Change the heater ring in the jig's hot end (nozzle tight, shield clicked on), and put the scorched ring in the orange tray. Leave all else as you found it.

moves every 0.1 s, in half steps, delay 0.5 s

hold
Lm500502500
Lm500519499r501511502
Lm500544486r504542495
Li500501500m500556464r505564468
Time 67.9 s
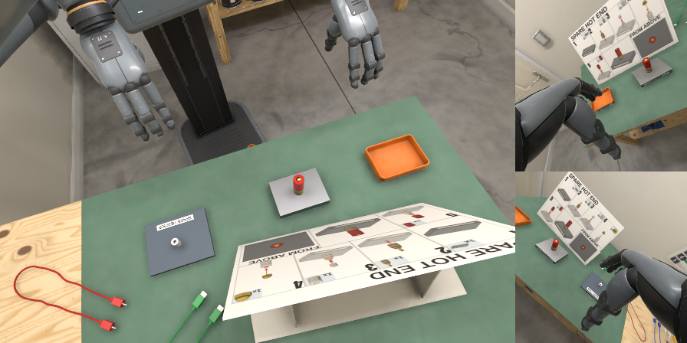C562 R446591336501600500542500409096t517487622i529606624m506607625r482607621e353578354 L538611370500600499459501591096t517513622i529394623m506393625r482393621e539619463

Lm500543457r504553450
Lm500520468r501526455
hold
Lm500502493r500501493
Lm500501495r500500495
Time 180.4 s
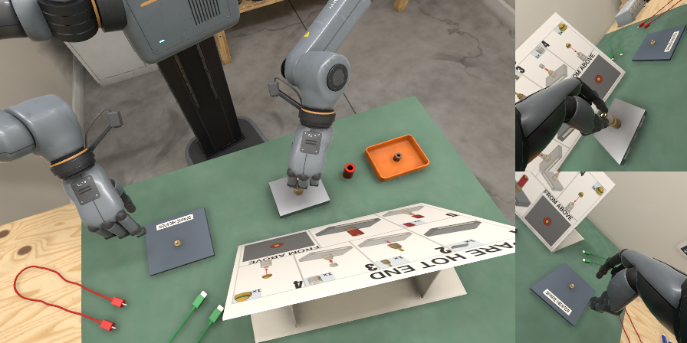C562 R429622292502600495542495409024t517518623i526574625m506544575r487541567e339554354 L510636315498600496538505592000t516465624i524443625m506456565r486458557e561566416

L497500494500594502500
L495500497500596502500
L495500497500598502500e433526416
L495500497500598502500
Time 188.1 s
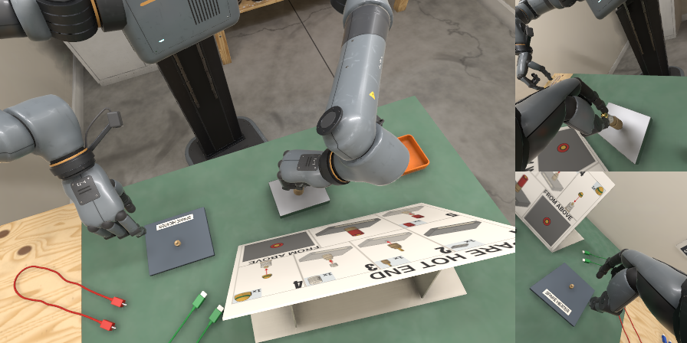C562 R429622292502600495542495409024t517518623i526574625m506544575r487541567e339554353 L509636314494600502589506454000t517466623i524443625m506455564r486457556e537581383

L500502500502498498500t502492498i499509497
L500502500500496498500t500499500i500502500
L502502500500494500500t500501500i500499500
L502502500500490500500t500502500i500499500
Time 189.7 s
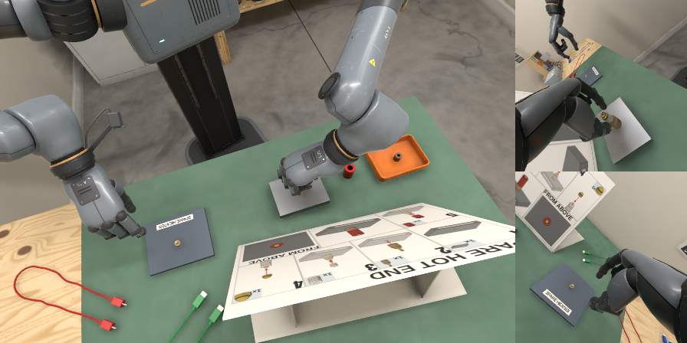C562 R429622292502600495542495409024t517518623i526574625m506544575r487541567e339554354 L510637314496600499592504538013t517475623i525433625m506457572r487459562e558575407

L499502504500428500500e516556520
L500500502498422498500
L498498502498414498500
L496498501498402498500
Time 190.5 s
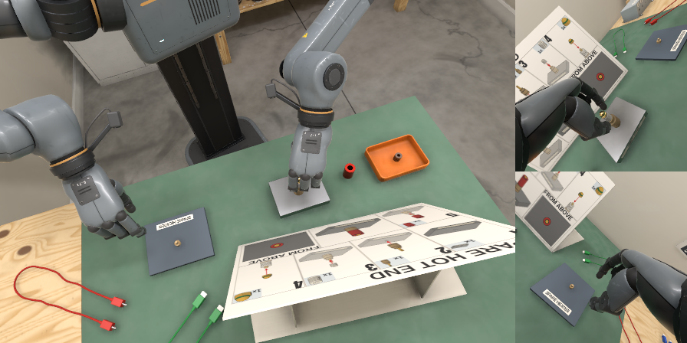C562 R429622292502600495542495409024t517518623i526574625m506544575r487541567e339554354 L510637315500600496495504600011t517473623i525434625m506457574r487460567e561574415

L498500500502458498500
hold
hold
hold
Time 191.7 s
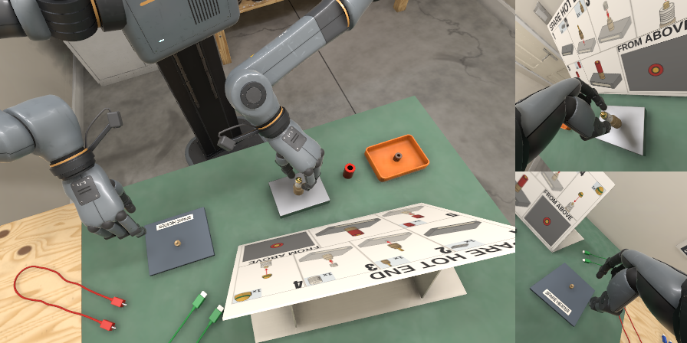C562 R429622292502600495542495409024t517518623i526574625m506544575r487541567e339554353 L510637315504600497420505559008t517471623i525436625m506457574r487460567e551580397

L500502502500510500500t501496499i500506498r500500499
L500502500500518500500t501490497i499511495m500500497r500500497
L502500500500534500500t501486496i499515494
L502500500500554502500m500500497r500500497
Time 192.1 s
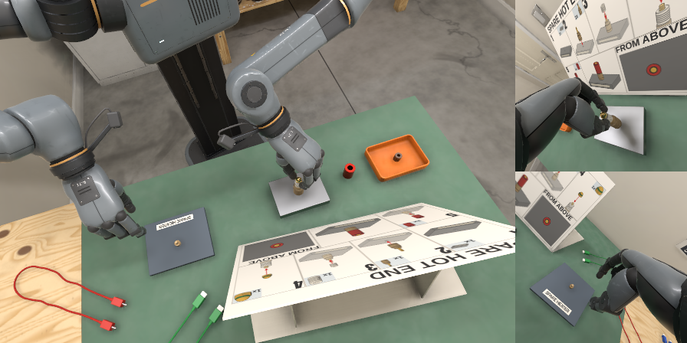C562 R429622292502600495542495409024t517518623i526574625m506544575r487541567e339554354 L510637315504600497421505561003t517468623i525441625m506457574r487460567e552579398

L500500500500574502500m500500497r500500497e534484559
L502500500500590502500t503488496m500500497
L502502500500596502500m500500497r500500497e528474560
L502502500498594502500m500500497r500500497
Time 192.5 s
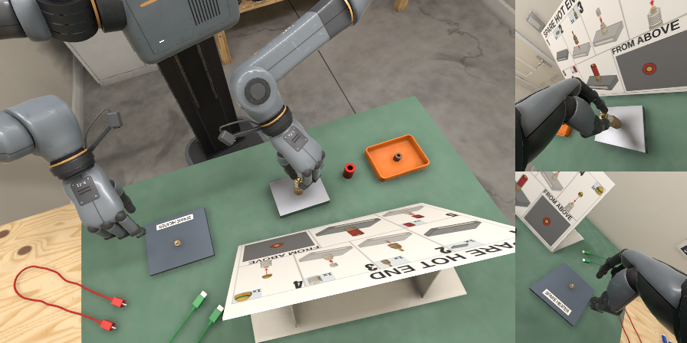C562 R429622292502600495542495409024t517518623i526574625m506544575r487541567e339554354 L510637315504600496429506570000t517466623i524442624m506457573r487459565e554578401

L502502498498586502500
L502500498500574502500m500500497r500499497e496454503
L504500497500566502500
L503500495500562500500
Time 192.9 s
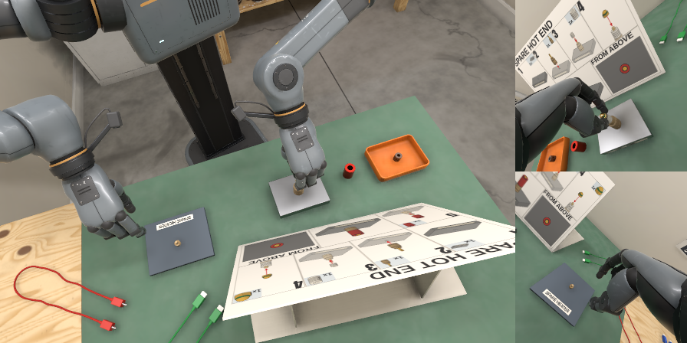C562 R429622292502600495542495409024t517518623i526574625m506544575r487541567e339554353 L510637315501600496479504598000t515466623i524443624m506457569r487459561e561574413

L502500498500562500500m500499498r500499499e490498475
L502500498500566502500
L501500496500576502500
L499500496500588502500
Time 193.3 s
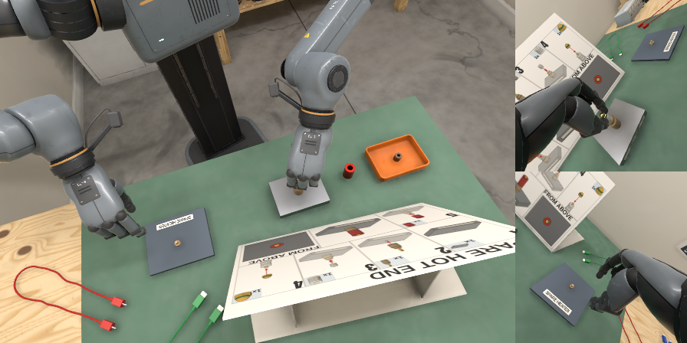C562 R429622292502600495542495409024t517518623i526574625m506544575r487541567e339554353 L510637315498600496539505592000t516466623i524443624m506457566r487459558e561566415

L499500496500594502500e462546429
L497502496500596502500
L497502496502596502500
L498502498502596500500e418514410
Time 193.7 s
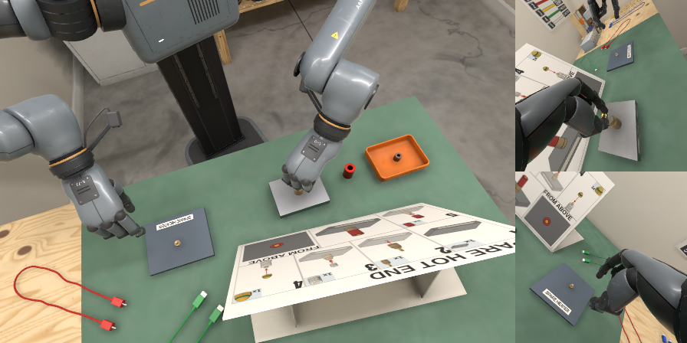C562 R429622292502600495542495409024t517518623i526574625m506544575r487541567e339554354 L510637314497600497577505564000t516466623i524443624m506456564r487458557e559570410

L498502498500586500500
L498502500502572500500
L498502500502544500500
hold
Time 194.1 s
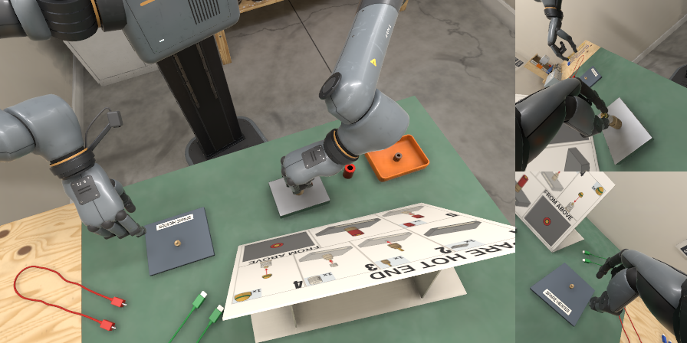C562 R429622292502600495542495409024t517518623i526574625m506544575r487541567e339554353 L509637314494600500599505491000t517466623i524443624m506456564r486458557e548579394

hold
hold
hold
hold
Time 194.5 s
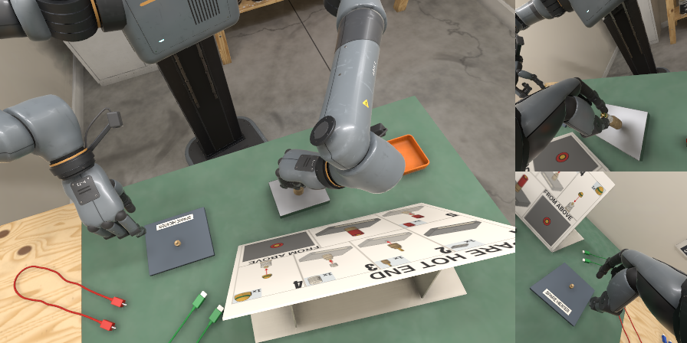C562 R429622292502600495542495409024t517518623i526574625m506544575r487541567e339554353 L509637314495600503583506445000t517466623i524443624m506456564r486458557e535580382

L500502498t501493498i499507497
L500502498500496500500t500499500i500501500
L500502498500492498500t500501500i500499500
L500502498500488500500t500502500i500499500
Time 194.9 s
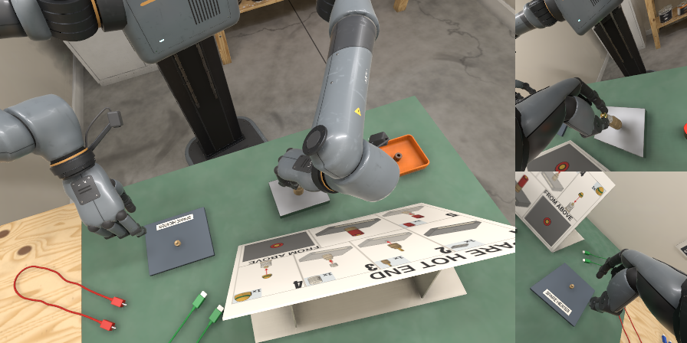C562 R429622292502600495542495409024t517518623i526574625m506544575r487541567e339554353 L509637314495600503582506443000t517466623i524443624m506456564r486458557e534580382

L500502498500476500500t500503500i500498500e523496516
L500502498502458500500t500503500i500498500
L502500500502432500500t500506500i501494500m500501504r500501503
L504500501500410500500i500494500m500501507r500502506e580490578
L505498503498400500500t500503501m500501508r500502508
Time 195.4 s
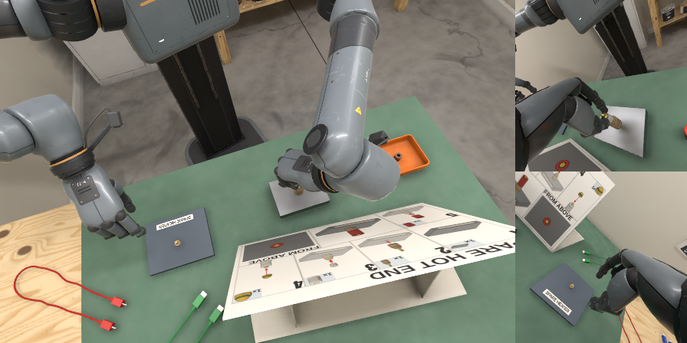C562 R429622292502600495542495409024t517518623i526574625m506544575r487541567e339554354 L509637314496600503584505446002t517467623i525441625m506456564r486458557e536580382

L503498504498398500500i500498500m500500506e566464588
L501498504500404500500m500499504r500500504
L500498502500410500500m500499503
L500498502498422500500r500500502e516434544
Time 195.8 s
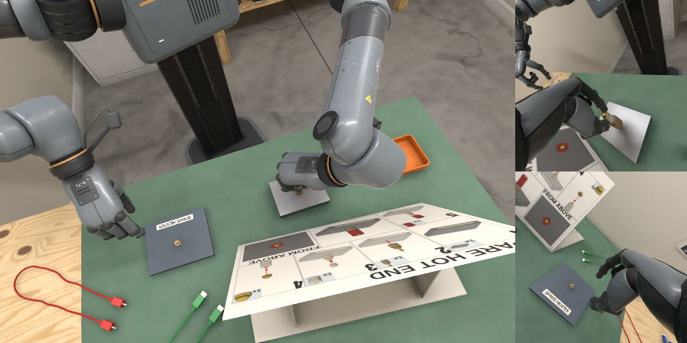C562 R429623292502600495542495409024t517518623i526574625m506544575r487541567e339553353 L509637313495600502598505482008t517471623i525437625m506456566r487458558e548579393

L501498504498434500500r500500501
L501498504498442500500
L499500504500442500500e508492521
L496500503500438500500e518544523
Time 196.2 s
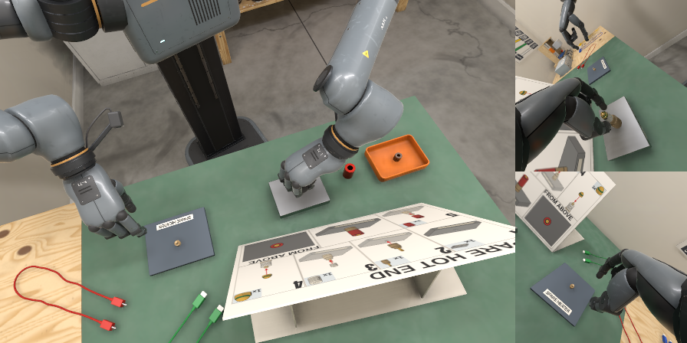C562 R429622292502600495542495409024t517518623i526574625m506544575r487541567e339554354 L510637314496600498585504552012t516473624i525434625m506456573r487460565e558570409

L498502502498430500500e517574515
L502500500498422498500
L500498500498412498500
L498498500500404498500
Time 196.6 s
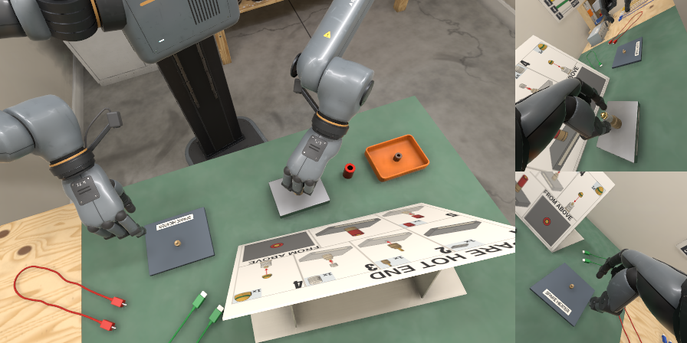C562 R429622292502600495542495409024t517518623i526574625m506544575r487541567e339554353 L510637314498600496546504589012t516473624i525434625m506456575r487460567e559561414

L498500500500398498500
L498500500500402498500e459518424
L498500502501416496500
L500500502501436496500
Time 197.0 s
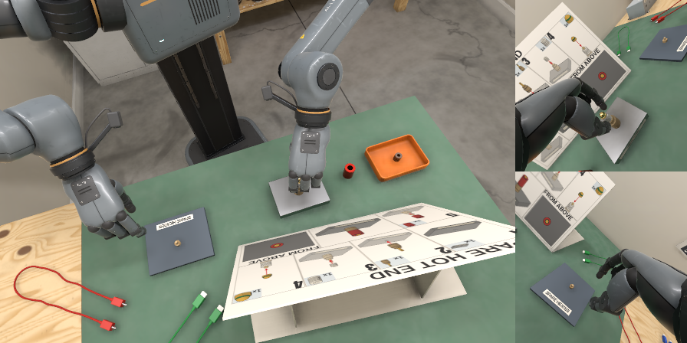C562 R429622292502600495542495409024t517518623i526574625m506544575r487541567e339554353 L510637315500600495498505600012t516473624i525434625m506456575r487460567e561573414

L500500502502466498500
hold
hold
hold
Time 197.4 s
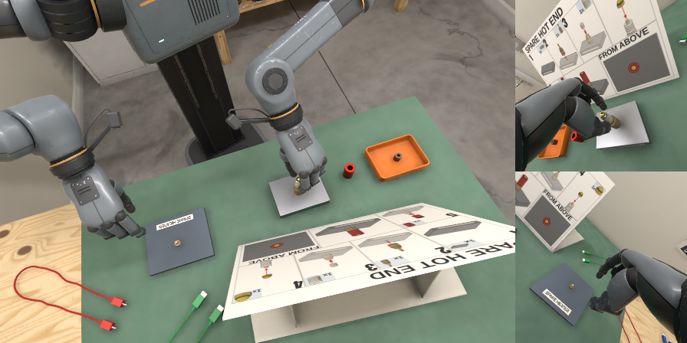C562 R429622292502600495542495409024t517518623i526574625m506544575r487541567e339554353 L510637315502600495433505574012t516473624i525434625m506456575r487460567e553578400

L498500500500502500500t501495500i500504500
L498500502500504500500t500494500
L500500502500504500500t500494500i499505500
L500500502500504500500t500495500i500505500
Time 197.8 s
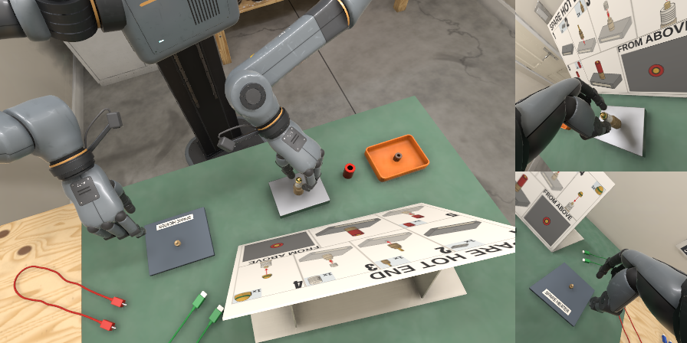C562 R429622292502600495542495409024t517518623i526574625m506544575r487541567e339554353 L510637315504600497418505558012t516473624i525434625m506456575r487460567e551579397

L500500500500504500500t500495500i499505500
L500500500500504500500t501498499i500502499
L500500500500504500500t501492497i499507497m500500499r500500499
L500500500500506500500t502487495i499512495m500500497r500500497
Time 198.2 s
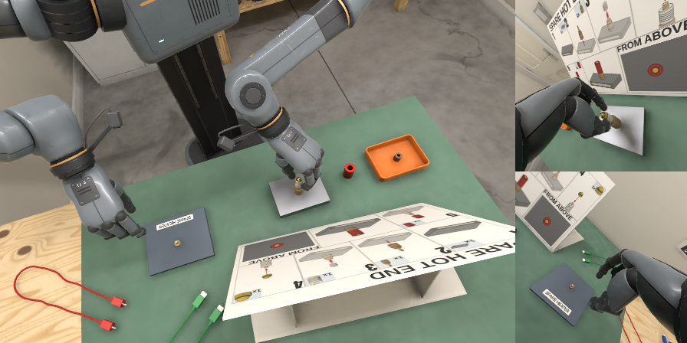C562 R429622292502600495542495409024t517518623i526574625m506544575r487541567e339554353 L510637316504600497419505559006t517469624i525437625m506456575r487460567e551579397

L500500500500512500500t502486495i499513495
L500500502500518500500t502488497m500500497r500500497
L502500500500534500500t502491498i499510497m500500497r500500497
L502500500500552502500m500500497r500500497e529482542
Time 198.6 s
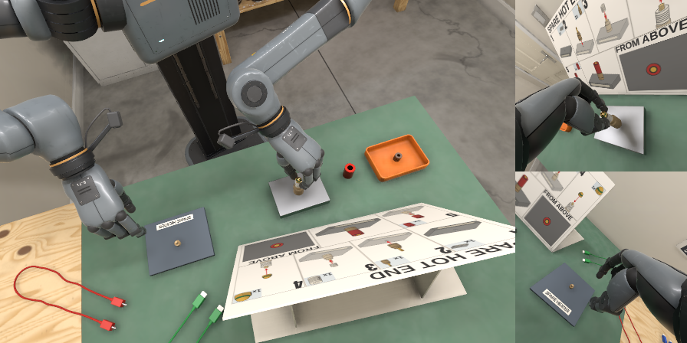C562 R429622292502600495542495409024t517518623i526574625m506544575r487541567e339554353 L510637316504600496421505561003t517467624i525439625m506456575r487460567e552579398

L502502500500574502500t502490496i499510496m500500497r500500497
L502502498500590502500t503487496i499513495m500500497r500500497
L502502498500596502500e528476560
L502502498500594502500m500500497r500499498
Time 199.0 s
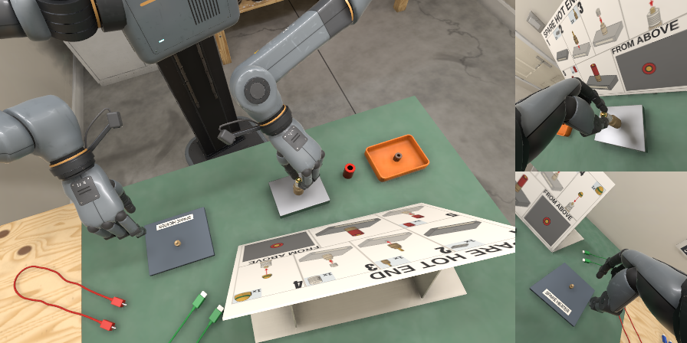C562 R429622292502600495542495409024t517518623i526574625m506544575r487541567e339554354 L509637315504600496429506570000t516464623i525441624m506456571r487460563e554578401

L501502496500584502500
L501502496498574502500e497454505
L502502498498568502500t503486496m500499498r500499499
L501502496500564502500
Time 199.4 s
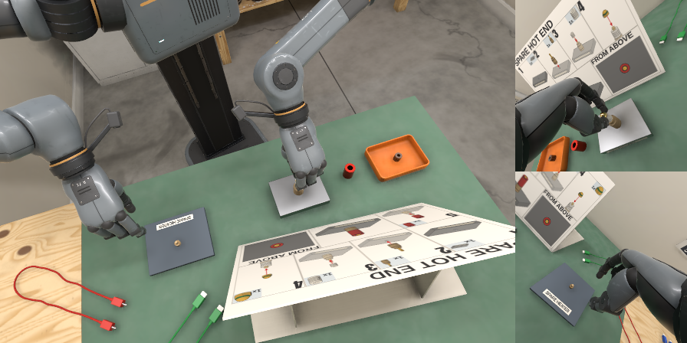C562 R429622292502600495542495409024t517518623i526574625m506544575r487541567e339554354 L510637315501600496479505598000t516464623i525442624m506456567r487460559e561573414

L501502496500562502500
L499502496500564500500
L497502496502576500500
L497502494502586502500e474550442
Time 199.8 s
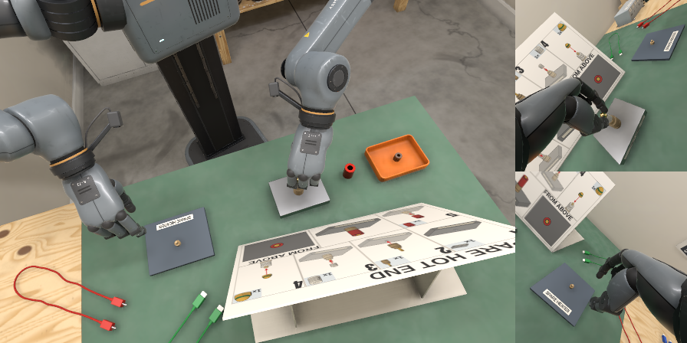C562 R429622292502600495542495409024t517518623i526574625m506544575r487541567e339554353 L510636315498600495539505592000t516464623i525442624m506456565r487459558e561564416

L497502494503594504500
L495502497500596502500
L495504497500598502500e430528412
L495504497502598502500
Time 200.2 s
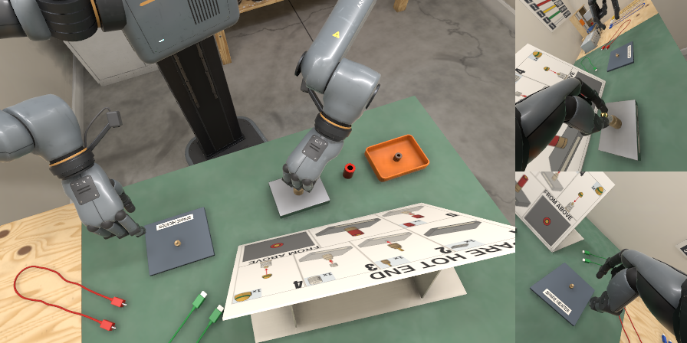C562 R429622292502600495542495409024t517518623i526574625m506544575r487541567e339554354 L510636314497600496577505564000t516464624i525442624m506455564r487458557e559570410

L494504499502586500500
L494504499502572500500
L496504501502544500500
hold
